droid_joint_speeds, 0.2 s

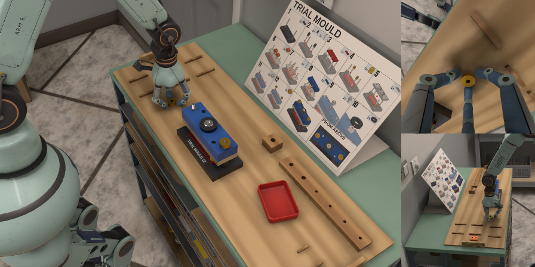R joints 19 24 120 5 29 -17, 379 -140 26, 1 0 -100, 99 -11 1, 36, tips 0 -26 147, 22 13 146, -23 13 146. Torso joints 267. Base. Camera -225 -749 848, 51 42 -75, 62 -79 -2

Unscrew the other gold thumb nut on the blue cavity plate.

[0.02, -0.26, -0.01, -0.04, 0.27, 0.15, 0.71, 0.000, -0.019, 0.000, 0.016, 0.008, 0.001, -0.015, 0.011, 0.000, 0.000, 0.000, 0.000, 0.00]
